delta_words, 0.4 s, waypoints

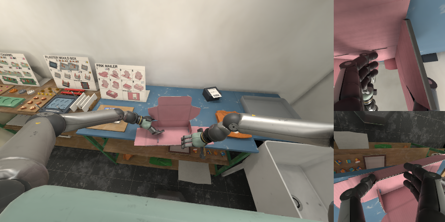R 138 645 292, -36 92 18, -93 -36 -5, 65, tips 0 -42 145, 23 41 147, 0 41 147, -23 41 147. L -39 676 438, 86 51 2, 10 -21 97, 53, tips 0 36 145, 23 -34 146, 0 -34 146, -23 -34 147. Base. Head 6 49. Camera 1538, 0 76 65, 100 0 0

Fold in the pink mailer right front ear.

R right 1 up 5 near 16 tipnear 4 ccw 48 close 7t500507499i500500500m500500500r500500500 L right 2 down 7 near 4 tipleft 1 close 15t500495499i500494502m500500501r500500500 B500500500 E501500
